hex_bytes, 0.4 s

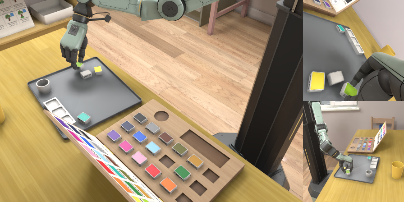R -301 694 968, -14 99 5, -33 0 -94, 12, tips 20 34 149, 21 78 150, 8 52 83, -13 49 74. Base. Camera 1607, 0 68 73, 100 0 0

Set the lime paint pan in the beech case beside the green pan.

9AA9286A6819807872FFF8008008008008008008018087E080080E7D8800800800
